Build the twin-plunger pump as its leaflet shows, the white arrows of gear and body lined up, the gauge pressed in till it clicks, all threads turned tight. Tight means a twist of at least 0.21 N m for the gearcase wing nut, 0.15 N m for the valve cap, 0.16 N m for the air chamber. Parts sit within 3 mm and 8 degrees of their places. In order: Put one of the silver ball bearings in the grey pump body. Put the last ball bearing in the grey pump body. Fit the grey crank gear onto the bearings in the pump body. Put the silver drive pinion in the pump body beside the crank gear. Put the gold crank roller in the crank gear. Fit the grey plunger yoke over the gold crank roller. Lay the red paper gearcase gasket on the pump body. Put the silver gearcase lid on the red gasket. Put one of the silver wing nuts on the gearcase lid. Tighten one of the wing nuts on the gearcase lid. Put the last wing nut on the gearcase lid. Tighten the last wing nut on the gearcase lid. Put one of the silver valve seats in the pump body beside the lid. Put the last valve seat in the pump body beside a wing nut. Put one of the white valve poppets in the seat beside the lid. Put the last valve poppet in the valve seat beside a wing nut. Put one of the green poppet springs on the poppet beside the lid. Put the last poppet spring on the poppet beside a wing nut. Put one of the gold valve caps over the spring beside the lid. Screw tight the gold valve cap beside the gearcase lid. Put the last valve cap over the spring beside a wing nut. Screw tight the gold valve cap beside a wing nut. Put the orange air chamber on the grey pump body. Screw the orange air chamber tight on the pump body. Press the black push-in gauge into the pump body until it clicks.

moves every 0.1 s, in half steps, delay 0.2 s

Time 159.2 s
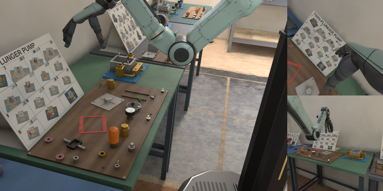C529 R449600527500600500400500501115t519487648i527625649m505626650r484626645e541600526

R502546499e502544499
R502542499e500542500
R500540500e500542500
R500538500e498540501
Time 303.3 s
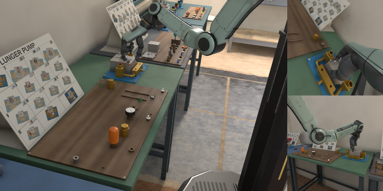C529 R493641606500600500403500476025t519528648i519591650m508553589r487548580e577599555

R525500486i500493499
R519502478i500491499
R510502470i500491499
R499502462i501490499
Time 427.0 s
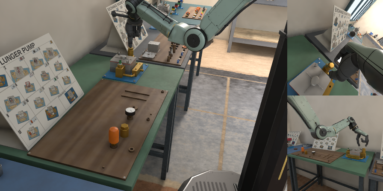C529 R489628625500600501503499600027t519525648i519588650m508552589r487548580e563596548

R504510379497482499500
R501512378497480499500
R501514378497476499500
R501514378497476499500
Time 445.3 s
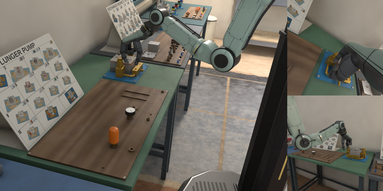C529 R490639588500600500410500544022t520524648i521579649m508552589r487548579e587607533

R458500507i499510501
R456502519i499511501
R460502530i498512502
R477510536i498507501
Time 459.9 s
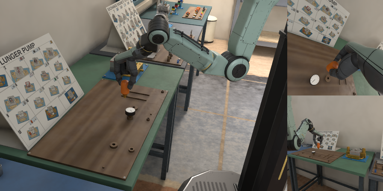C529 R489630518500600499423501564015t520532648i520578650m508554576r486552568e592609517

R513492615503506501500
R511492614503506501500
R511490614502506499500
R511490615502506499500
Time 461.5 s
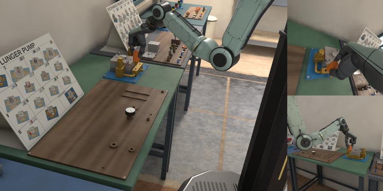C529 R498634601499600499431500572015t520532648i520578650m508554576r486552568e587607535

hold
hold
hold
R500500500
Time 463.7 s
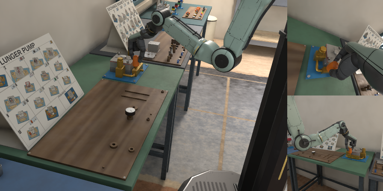C529 R498639601499600500431499572018t519530649i520580650m508554576r486552568e589608534

Rm500500507r501497508
Rt500497500m500501508r501497508
Rm500500507r500499506
Rm500499506r500500504
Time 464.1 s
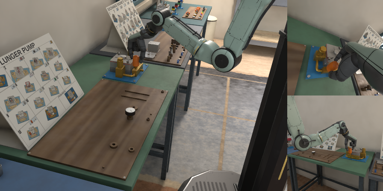C529 R498639601499600500431499572030t519522649i519589650m508553583r487549575e589608534

R506494493r500500503
R518482478
R528476472499500498500m499500501
R536484488
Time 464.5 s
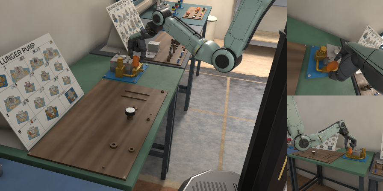C529 R499638600499600500431499572029t519523649i519589650m508552588r487549579e589608533

R544496496i501491499m500500501
R547502484i501487499
R537502467499500498500i502485498
R506502459i502485498
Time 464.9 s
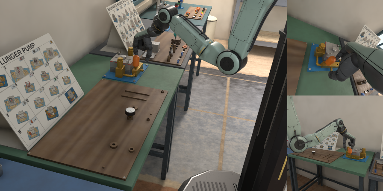C529 R508635597499600500431499572032t519523649i518597650m508552589r487549579e596609529

R477502466i501497500
R459502481i500503501
R449502502i499505501
R447500529
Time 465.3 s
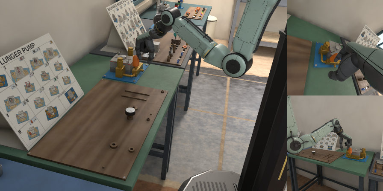C529 R505636590500600500431500572026t519523649i520585649m508552589r487549579e597609527

R460498543i499508501
R501500536i498511502
R534502523i498508501
R549500511i499501500
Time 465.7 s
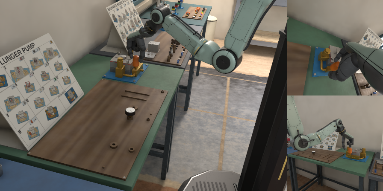C529 R497636595501600500431500572027t519523649i520587650m508552590r487549579e589608532

R552502502
R549504484i500489499
R535504468i502487499
R505504462i502486499
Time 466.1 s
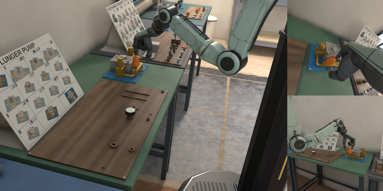C529 R508635596499600500431499572033t519523649i518598650m508552590r487549579e596609529

R477502468i501494500
R461500481i500501500
R453500501
R449500528
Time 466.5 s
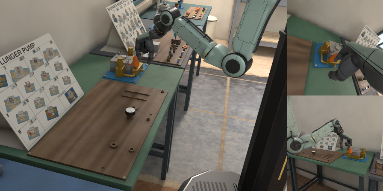C529 R505636590500600500431500572026t519523649i520585650m508552589r487549579e596609527

R460500541i499508502
R499502537i498511502
R534502523i498507501
R549498511i499501500
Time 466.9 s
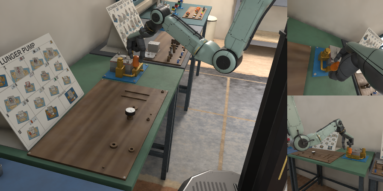C529 R498636596501600500431501572028t519523649i520590650m508552590r487549579e590608532

R552500502i499495499
R549504484i500489499
R535504468i502487499
R507504461i502486499
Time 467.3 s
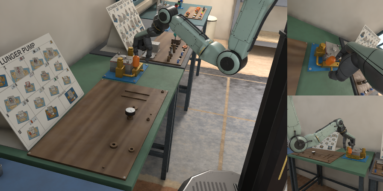C529 R508635597499600500431499572033t519523649i518598650m508552590r487549579e596609529

R479502467i501495500
R461502481i500501500
R451502499
R447500529i499504501
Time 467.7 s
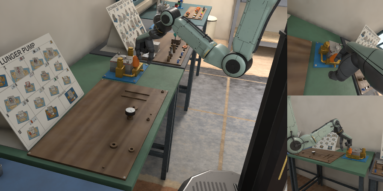C529 R505636590500600500431500572026t519523649i520585649m508552589r487549579e597609527

R460500543i499509502
R501500536i498512502
R536500521i499505500
R549498511i499500500
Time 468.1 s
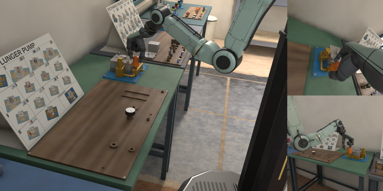C529 R497636595501600500431501572028t519523649i520588650m508552590r487549579e589608532

R552502502i499494499
R549504484i500489499
R535504468i502486499
R505504462i502487499
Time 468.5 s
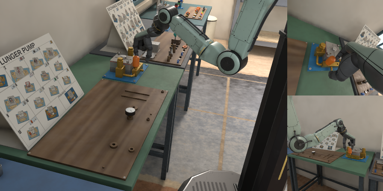C529 R508636596500600500431499572032t519523649i518597650m508552590r487549579e596609529

R477502468i501496500
R461500481i500502500
R451500499
R446500527
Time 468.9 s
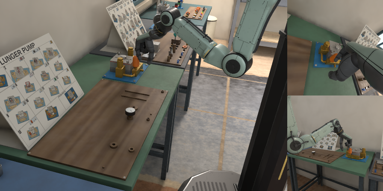C529 R505636590500600500431500572026t519523649i520585649m508552589r487549579e597609527

R460500543i499508502
R501502536i498510502
R536502521i499504501
R549498511
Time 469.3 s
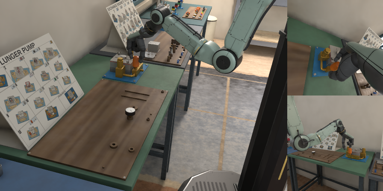C529 R498637596501600500431501572029t519523649i520590650m508552590r487549579e590608532

R552500502i500494499
R549504484i500488499
R535504468i501486499
R507504461i502486499
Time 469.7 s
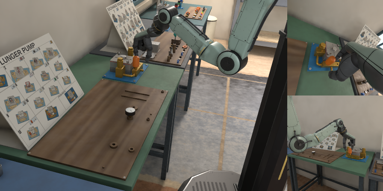C529 R508636597500600500431499572032t519523649i518597650m508552590r487549579e596609529

R479502467i501496500
R461502481i500502500
R451500499
R446500527i499504500
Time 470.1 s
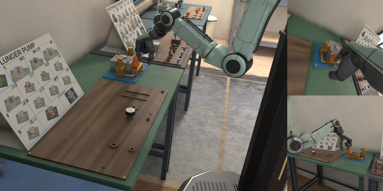C529 R507636590500600500431500572026t519523649i520585650m508552589r487549579e598609526

R458498541i499509501
R501500536i498511502
R529502521
R526500505i499500500
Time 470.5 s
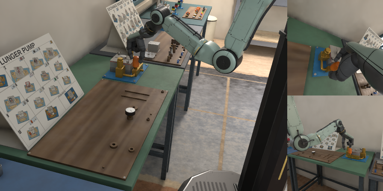C529 R498637596501600500431501572029t519523649i520590650m508552590r487549579e590608532

Ri500495499
Ri500491499
Ri500489499
Ri500487499
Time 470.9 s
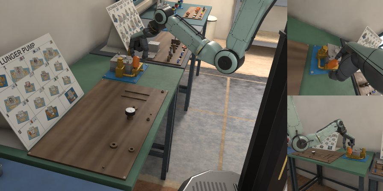C529 R501636596500600500431500572032t519523649i519597650m508552590r487549579e591608531

Ri501487499
Ri501486499
Ri501484498
Ri502483498
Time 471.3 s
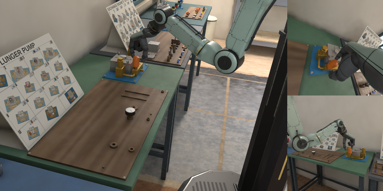C529 R500636597500600500431500572032t519523649i519595650m508552590r487549579e591608531

Ri502483498
Ri502482498
Ri502481497
R509502496i502480497
R523502500i502480497
R541502502i502479497
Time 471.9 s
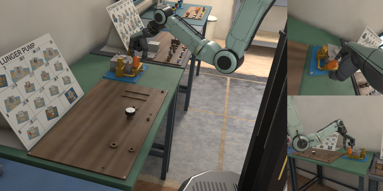C529 R500636597500600500431499572031t519523649i519594650m508552590r487549579e591608531

R553502487i502477496
R551504466i503476496
R520504456
R487500464i499507502
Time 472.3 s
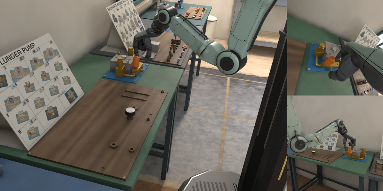C529 R507636598500600501431499573028t519523649i519589650m508552590r487549579e595609529

R464502477i498516503
R454502492i498516503
R449500517
R450498538i499507501
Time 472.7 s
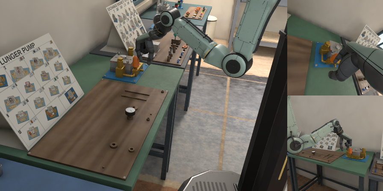C529 R506637590500600500431500572024t519523649i521580649m508552590r487549579e598609527

R481500539i498512502
R523502528i498511501
R547500517i499502500
R553498510
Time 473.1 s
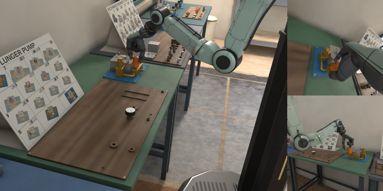C529 R498637596501600500431501572029t519523649i520590650m508552590r487549579e590608532

R550502492i500491499
R543504473i501487499
R518504463i502486499
R488502462
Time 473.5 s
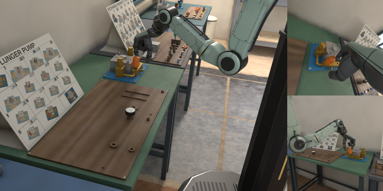C529 R508636596500600500431499572032t519523649i518597650m508552590r487549579e598609528

R467500474i500499500
R456502491i500503501
R449502517
R448500539i499507501
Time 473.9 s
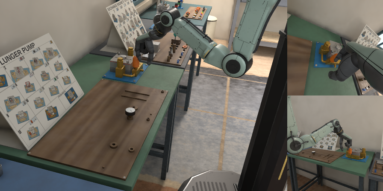C529 R505637590500600500431500572026t519523649i520585649m508552589r487549579e596609528

R481500539i498512501
R523502528i498511501
R546500515i499502500
R553498510
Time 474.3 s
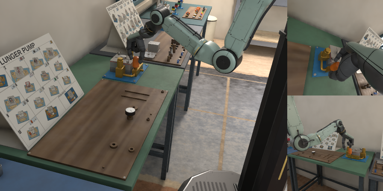C529 R498637596501600500431501572029t519523649i520590650m508552590r487549579e591608532

R551502494i500491499
R543504473i501487499
R518504463i502486499
R488502464i501491500
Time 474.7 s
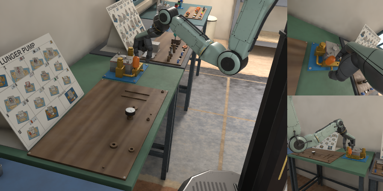C529 R508637596500600500431499572032t519523649i518597650m508552590r487549579e598609527

R467500474i500499500
R455502489i500502500
R449502517i500503500
R449500541i499506501
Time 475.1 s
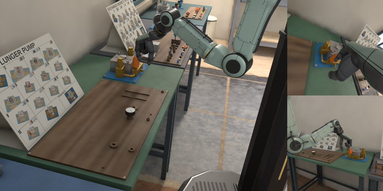C529 R505637590500600500431500572026t519523649i520585649m508552589r487549579e596609527

R481500539i498511502
R519502529i498511501
R517510523i499502500
R495522527
